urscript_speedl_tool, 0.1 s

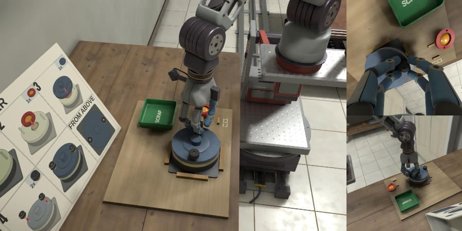R 63 629 661, 1 100 0, 58 -1 81, 14, tips 19 -15 146, 18 15 146, -18 15 146, -18 -14 147. Base. Camera 720, 0 67 74, 100 0 0

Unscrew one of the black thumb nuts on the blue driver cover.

speedl(in_tool([0.000, 0.000, 0.000, 0.00, 0.00, 0.00]), a=5)
rq_move(227)
set_thumb([0.000, 0.000, 0.000])
set_index([0.000, 0.000, 0.000])
set_middle([0.000, 0.000, 0.000])
set_ring([0.000, 0.000, 0.000])
set_base([0.000, 0.000, 0.00])
